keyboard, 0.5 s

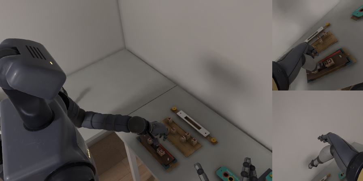R 146 573 331, 9 -3 100, 98 -20 -9, 96, tips 15 -12 123, 21 106 124, 4 106 125, -13 107 122, -28 104 102. L 2 987 715, 0 100 1, -81 0 -59, 15, tips 15 -26 124, 15 -69 126, 7 -43 73, -10 -40 66, -21 -39 59. Camera 1878, -8 67 74, 99 12 0

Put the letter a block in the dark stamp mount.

L> d33 f7 w101
